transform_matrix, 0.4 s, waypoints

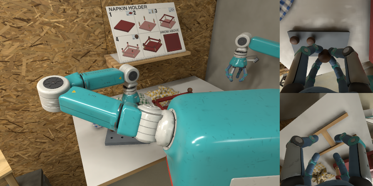R 519 -256 173, 0 0 -100, -58 82 0, 51, tips 0 -32 123, 32 0 123, 0 32 123, -32 0 123. L 302 336 112, -1 0 -100, 69 -72 -1, 19, tips 0 14 121, 19 0 122, 0 -18 123, -14 0 121. Base. Camera -369 307 603, 87 -2 -49, -4 -100 -4
right matrix: -0.818 -0.575 0.003 0.519 -0.575 0.818 -0.004 -0.256 0.000 -0.005 -1.000 0.173; gripper: 0.051; thumb: 0.000 -0.032 0.123; index: 0.032 0.000 0.123; middle: 0.000 0.032 0.123; ring: -0.032 0.000 0.123
left matrix: 0.719 0.695 -0.012 0.302 0.695 -0.719 -0.001 0.336 -0.009 -0.008 -1.000 0.112; gripper: 0.019; thumb: 0.000 0.014 0.121; index: 0.019 0.000 0.122; middle: 0.000 -0.018 0.123; ring: -0.014 0.000 0.121
base: 0.000 0.000 0.000

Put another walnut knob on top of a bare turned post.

right matrix: -0.818 -0.575 0.002 0.520 -0.575 0.818 -0.004 -0.256 0.000 -0.004 -1.000 0.173; gripper: 0.050; index: 0.033 0.000 0.123
left matrix: 0.719 0.695 -0.014 0.303 0.695 -0.719 0.000 0.301 -0.011 -0.010 -1.000 0.157; gripper: 0.004; thumb: 0.000 -0.002 0.111; index: -0.011 -0.002 0.102; middle: 0.002 0.013 0.102; ring: 0.011 -0.002 0.105
